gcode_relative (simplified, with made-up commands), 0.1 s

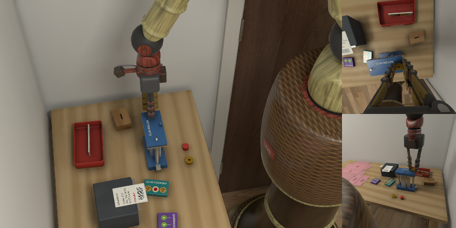R 485 -222 164, 0 1 -100, -23 -97 0, 23. Camera 749 713 1359, -21 -59 -78, -95 32 0

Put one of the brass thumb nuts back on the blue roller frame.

G91 G1 X0.0 Y0.0 Z0.0 A0.0 B0.1 C1.9 S38.0
